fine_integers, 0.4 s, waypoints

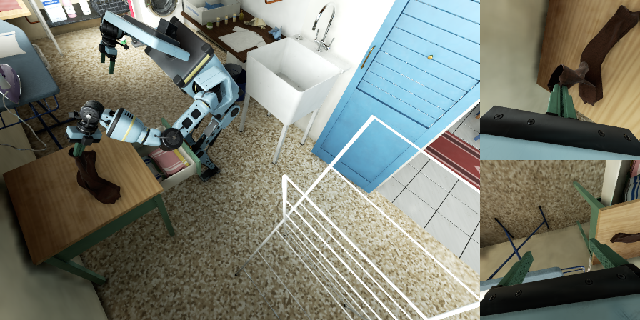R 406 -316 962, 41 0 -91, 0 100 0, 110. L 732 216 966, 60 0 -80, -80 -3 -60, 2. Base. Camera 645 1052 1806, -43 -40 -81, -77 62 10
40638,-31572,96176,1,27152,46,11000,73206,21551,96560,-18833,18303,-6212,225,0,0,0

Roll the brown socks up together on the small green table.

40637,-31571,96177,1,27151,45,11000,72980,21281,96387,-20933,16325,-6983,313,1,-4,0
